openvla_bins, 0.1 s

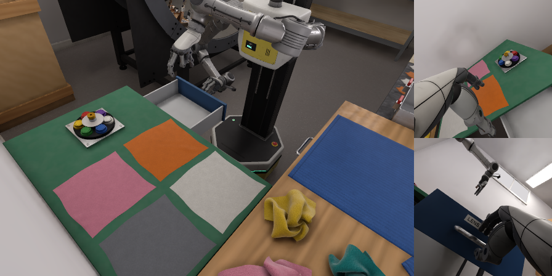R -7 -259 1452, -62 76 -19, -23 -42 -88, 40, tips 14 23 134, 26 79 135, 7 79 135, -11 44 71. L -103 -284 998, -5 70 72, 65 -52 55, 95, tips 10 4 135, 26 -107 136, 6 -108 136, -10 -44 70. Base. Camera 1593, 6 -70 -71

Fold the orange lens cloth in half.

130 121 125 128 128 128 101 128 127 128 128 128 128 128 128 128 128 128 128 129 134 126 128 129 129 231 128 126 128 128 130 128 128 129 128 128 128 128 128 128 128
